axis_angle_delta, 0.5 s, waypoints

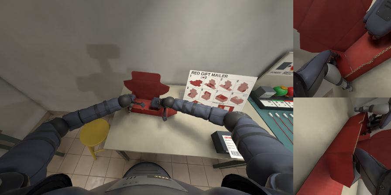R 584 -85 782, 46 -25 -85, 27 95 -14, 0, tips 17 34 107, 20 47 104, 7 45 63, -10 45 57, -22 42 50. L 563 114 832, 7 13 -99, -98 18 -5, 73, tips 15 12 123, 16 -108 123, 6 -43 75, -10 -40 67, -21 -39 60. Base. Head 0 50. Camera 122 0 1442, 64 0 -76, 0 -100 0

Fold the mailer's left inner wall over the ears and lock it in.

right position: -0.1 -0.4 -1.8; rotation: 0.61 0.66 -0.44 1.0; thumb: 0.4 2.4 -1.6; index: 0.3 -1.3 -0.9; middle: 0.0 -0.1 0.0; ring: 0.0 -0.2 -0.1; little: 0.0 -0.1 0.0
left position: 0.4 0.3 1.2; rotation: -0.13 0.98 -0.18 10.5; gripper: 7.1; thumb: -0.1 -0.1 0.0; index: -0.2 -0.1 -0.1; middle: 0.0 -0.1 -0.1; ring: 0.0 0.0 0.0; little: 0.0 0.0 0.0
base: 0.0 0.0 0.0
head: 0.1 -0.1
